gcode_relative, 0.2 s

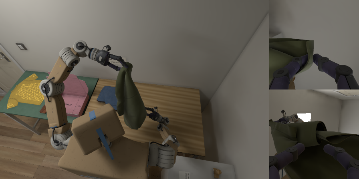R 392 -124 1119, -1 73 68, -1 68 -73, 34, tips 0 -26 145, 0 25 146. L 349 -37 1612, -12 -95 -28, -4 -28 96, 0, tips 0 4 147, 0 -11 147. Base. Camera -173 -202 2144, 58 14 -80, 18 -98 -5

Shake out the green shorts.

T1 G91 G1 X-8.7 Y5.6 Z11.8 A0.5 B-0.1 C-1.3 S26.6
T1 M100 (thumb) 0.0 -4.5 1.7
T1 M100 (index) 0.0 6.0 2.3
